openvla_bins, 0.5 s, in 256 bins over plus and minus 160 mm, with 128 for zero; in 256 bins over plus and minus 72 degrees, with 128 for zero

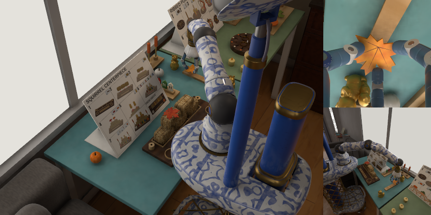R 162 -212 2027, 1 72 70, -67 52 -52, 42, tips 0 -27 147, 27 16 146, -24 15 147. Base. Camera 1320, -1 -72 -70

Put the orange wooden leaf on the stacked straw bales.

120 106 56 128 153 153 49 128 128 128 128 128 128 128 128 128 128 128 128
